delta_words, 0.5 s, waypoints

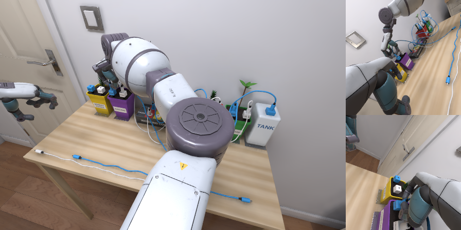R -282 395 669, 4 99 16, -77 -7 64, 0, tips 23 43 133, 27 70 137, 9 56 78. L -496 407 481, 6 97 23, -77 19 -61, 35, tips 23 -19 140, 23 -96 141, 9 -54 93. Base. Camera 578, 1 65 76, 100 -2 0

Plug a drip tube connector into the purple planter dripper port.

R right 2 down 25 away 2 tipaway 0t504524487i506476484m500500500 L down 1 away 1 tipaway 0t500500500m500500499 B500500500
